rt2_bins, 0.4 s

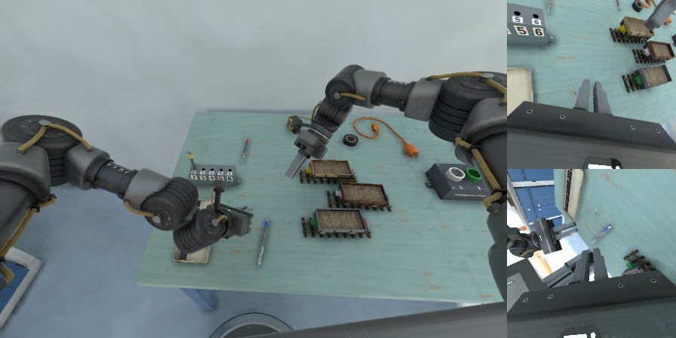R 510 -161 993, -46 59 -67, 41 -53 -74, 9. L 439 -23 930, 55 -50 -67, -53 -83 19, 9. Base. Head -6 50. Camera 127 -9 1485, 64 -7 -76, -11 -99 0

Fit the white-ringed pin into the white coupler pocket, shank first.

0 128 127 128 128 128 128 233 132 128 115 143 165 167 233 128 128 128 128 128
